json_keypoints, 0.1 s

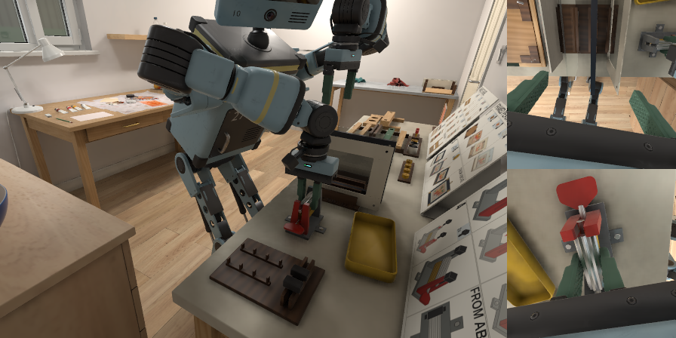R 502 -203 66, 3 1 -100, -98 -22 -3, 23. L 433 1 287, 0 0 -100, 0 -100 0, 110. Base. Camera 806 -724 421, -62 66 -42, 72 69 3
{"right": {"points": [499.0, -204.5, 186.4, 523.0, -198.4, 67.1, 481.1, -207.9, 65.9]}, "left": {"points": [432.9, 0.6, 407.4, 433.1, -64.5, 287.4, 432.8, 65.5, 287.3]}, "base": [0.0, 0.0, 0.000]}

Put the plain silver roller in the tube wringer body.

{"right": {"points": [497.8, -205.0, 178.4, 510.5, -201.4, 58.7, 490.9, -205.7, 58.2]}, "left": {"points": [432.4, 0.5, 407.8, 432.6, -64.5, 287.9, 432.4, 65.5, 287.8]}, "base": [-0.1, 0.0, 0.000]}
